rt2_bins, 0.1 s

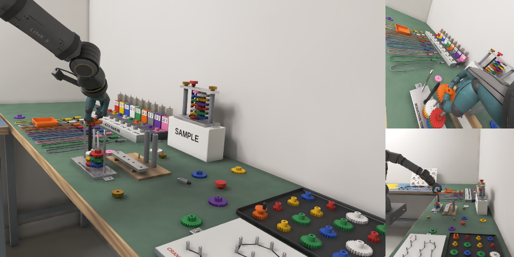R 468 163 136, -9 26 -96, 85 52 6, 6, tips 15 25 90, 15 51 92, 6 37 56. Base. Camera 122 -702 333, 61 76 -22, 79 -61 7

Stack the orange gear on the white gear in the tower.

0 128 129 127 127 129 128 243 128 128 128 128 128 128 128 128 128 128 128 128
